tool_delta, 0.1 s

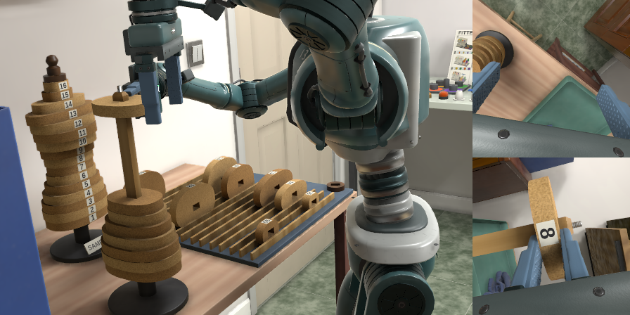R -225 232 1124, -18 1 -98, -1 -100 -1, 21. L -119 185 846, 0 100 0, -16 0 -99, 110. Base. Camera 654, -2 31 95, 100 8 0

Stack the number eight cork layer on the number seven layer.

R501455501501500500479 L500500500 B500500500
